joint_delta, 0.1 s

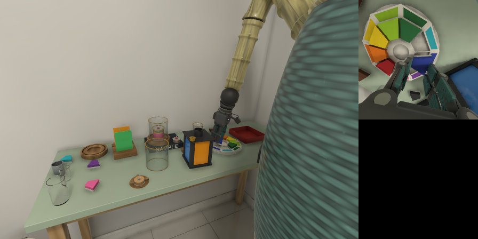R joints 148 30 -23 137 40 8 106, 468 -454 71, 17 -1 -99, 5 100 0, 37. Torso joints 663. Base. Camera 167 350 474, 53 -77 -35, -82 -57 2

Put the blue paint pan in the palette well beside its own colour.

R497506503499498506499494 B500500500
